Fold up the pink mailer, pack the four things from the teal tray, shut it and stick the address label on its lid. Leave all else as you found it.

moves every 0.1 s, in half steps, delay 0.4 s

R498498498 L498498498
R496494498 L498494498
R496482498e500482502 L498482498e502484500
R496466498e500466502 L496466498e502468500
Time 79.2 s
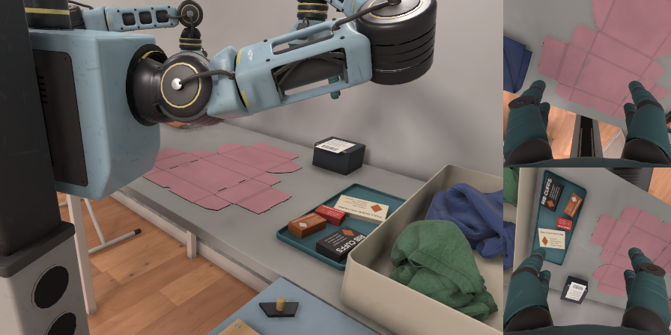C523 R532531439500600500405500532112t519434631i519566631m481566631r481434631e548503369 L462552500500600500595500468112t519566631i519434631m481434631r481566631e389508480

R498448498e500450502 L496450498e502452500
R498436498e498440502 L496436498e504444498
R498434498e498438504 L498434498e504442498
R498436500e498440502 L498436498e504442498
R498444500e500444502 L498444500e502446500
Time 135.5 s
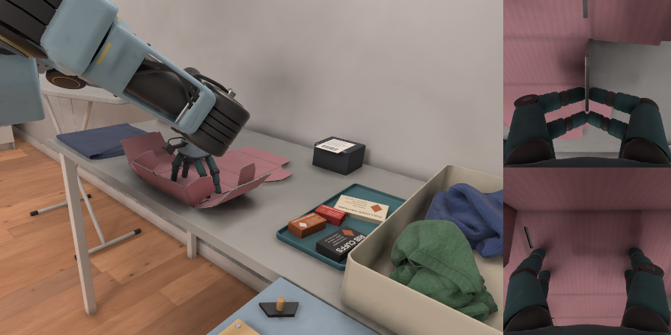C523 R471599458500600500425500566112t519434631i519566632m481567631r481434631e489537384 L469593505516597518425500566000t519507608i519493609m481495608r481506608e386532479

Rm500497500 L474484468508500492500
L473488466508500492500i500513488
L471492466508500492500
Rt500501501m500497501 L471498466510500492500e462506507
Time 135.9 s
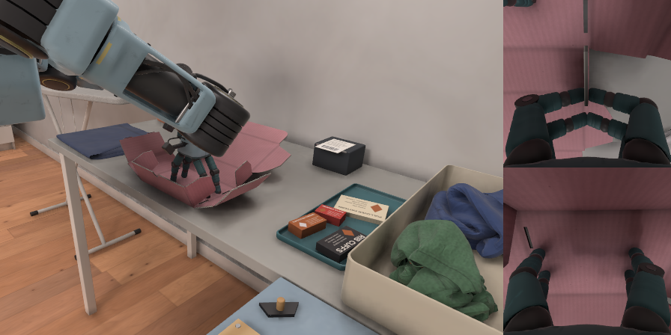C523 R470599458500600500425500566112t519434631i519566631m481567631r481434631e489537384 L466589502521595524425500566000t519506608i519493609m481495607r481505607e378534482

L471502466510500492500
L471508464510500492500
Rm500497502 L471512466508500492500
L473518466508500494500
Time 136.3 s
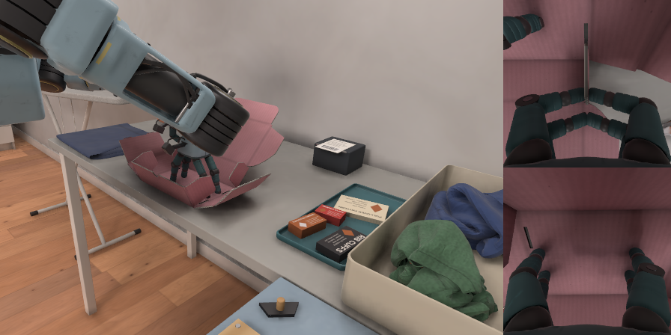C523 R470599458500600500425500566112t519434631i519567631m481566630r481434631e489537385 L461587496526592530425500566000t519506608i519493609m481495607r481505607e371536483

Ri500501499 L476520470508500494500
Rt500502500 L482520476508500494500
L488514484
hold
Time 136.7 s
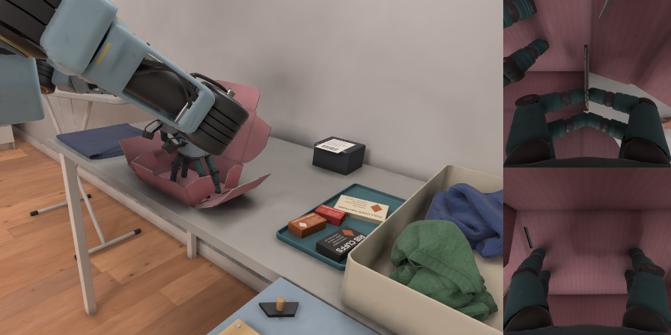C523 R470599458500600500425500566112t519434631i519567631m481567631r481434631e489537385 L457589492530589534425500566000t519506608i519493609m481495607r481505607e365537483

Rm500496502
Rt500502501i500501500
Ri500500501
hold
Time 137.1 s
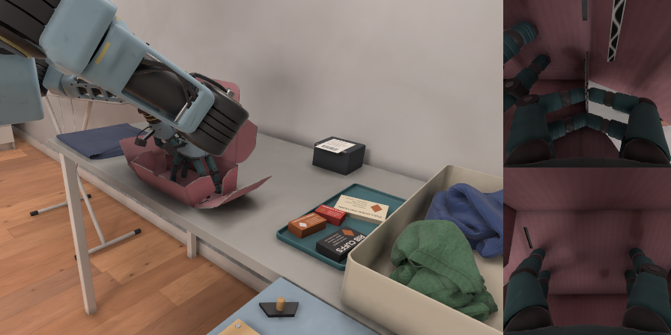C523 R470599458500600500425500566112t519434631i519567630m481567631r481434631e489537385 L455590489533586538425500566000t519506609i519493609m481495607r481505606e362539483

R500512498t500506501i500494501m500492501r500508502
R504476496t500513500i500487500m500487500r500513500
R508434490
R527400466t500512500i500488500m500489500r500511500 L498508496
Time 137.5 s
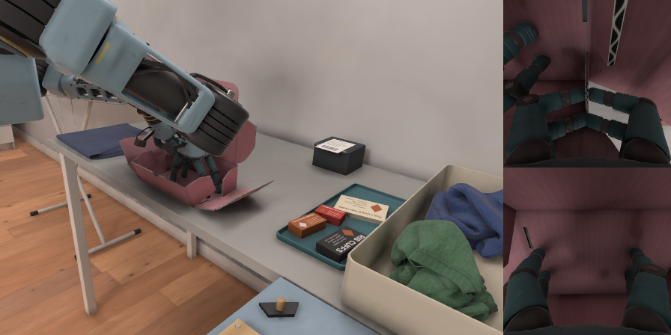C523 R470599458500600501425500566112t519434631i519567631m481566631r481434631e489537384 L455590489533586538425500566000t519506609i519493609m481495607r481505605e362539483

R549392435t500512499i500489499m500490499r500510499 Li500514487r500489493
R571424417t500512494i500489498m500489499r500511498
R579464415t500513488i500488493m500489494r500511494
R565510435t500516483i500486486m500487487r500514486
R539544459t500514486i500484483m500484483r500516483
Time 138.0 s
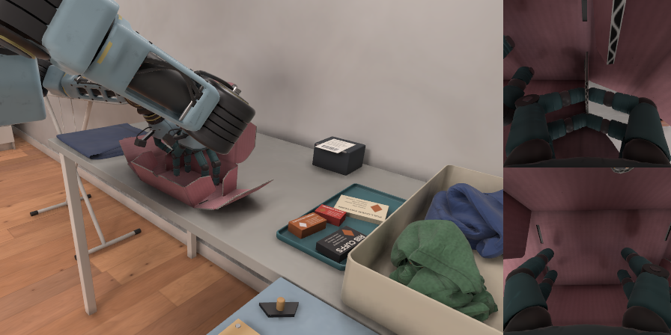C523 R473588456500600500425500566089t519448631i519553631m481553631r481447631e495534380 L455590489533586538425500566000t519506609i519493609m481495607r481505605e361539483

R518562482t500510490i500487486m500486485r500513485
R506568494t500505495i500491490m500490489r500509490
R498552500t500509497i500492494m500492493r500508494
R492532502t500510498i500492496m500492496r500508496
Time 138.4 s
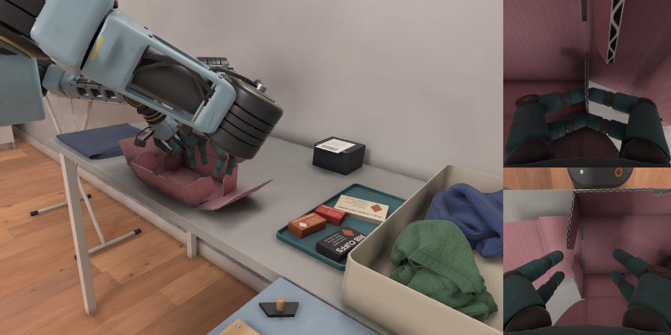C523 R484583443500600501425499566054t519467617i519537623m481538624r481462623e501533368 L455590489533586538425500566000t519506609i519493609m481495607r481505605e361539483

R490516506t500507499i500491498m500491498r500509498
R490508506t500505500i500495499m500496499r500503499
R494506504t500505500i500495500m500494500r500505500
R496502502t500505500i500495500m500495500r500505500
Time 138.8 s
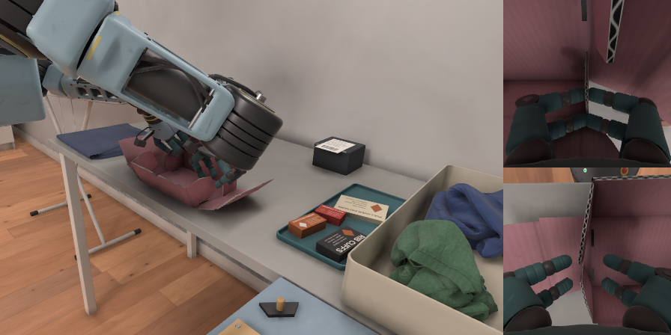C523 R486593442500600500425500566031t519478610i519525610m481525610r481475611e499535367 L455590489533586538425500566000t519506609i519493609m481495607r481505605e361539483

Rt500505500i500495500m500495500
R498500500t500505500i500495500m500495500r500505500
Rt500505500i500495500m500495500r500505500
Rt500505500i500495500m500495500r500505500
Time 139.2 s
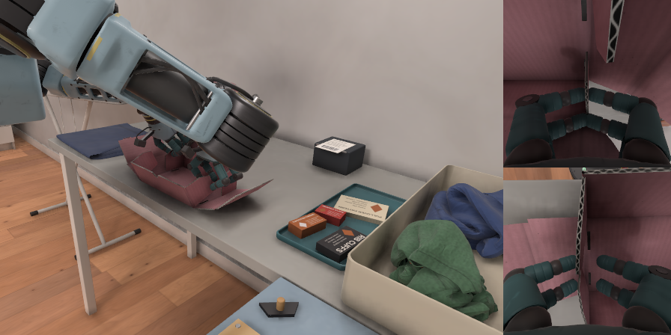C523 R484595443500600500425500566016t519486609i519518609m481518609r481481609e499536368 L455590489533586538425500566000t519506609i519493609m481495607r481505605e361539483

Rt500505500i500495500m500495500r500505500
Ri500495500m500495500r500505500
Rt500499500i500500499m500495500r500505500
Rt500499499i500500499m500495499r500506499
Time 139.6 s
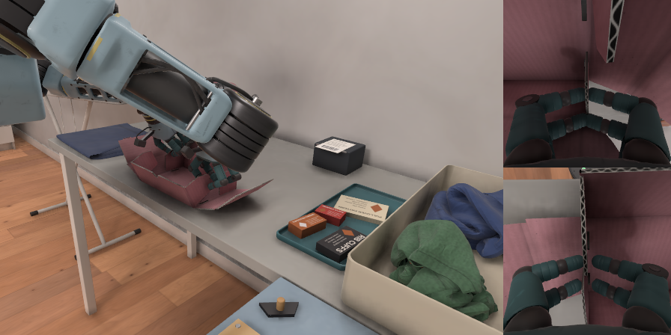C523 R484595443500600500425500566004t519492609i519512609m481512609r481487609e499536368 L455590489533586538425500566000t519506609i519493609m481495607r481505605e361539483

Rt500503497i500496497m500498497r500503497
Rt500506496i500492495m500495495r500505495
Rt500507495i500490493m500492492r500508492
Rt500506496i500491494
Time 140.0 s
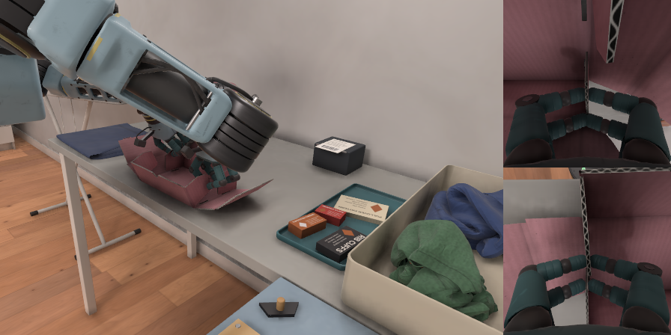C523 R484595443500600500425500566001t519493610i519510610m481507610r481491610e499536368 L455590489533586538425500566000t519506609i519493609m481495607r481505605e361539483

Rm500493494r500507494
Rm500493495 Li500514486
Rr500507495
hold
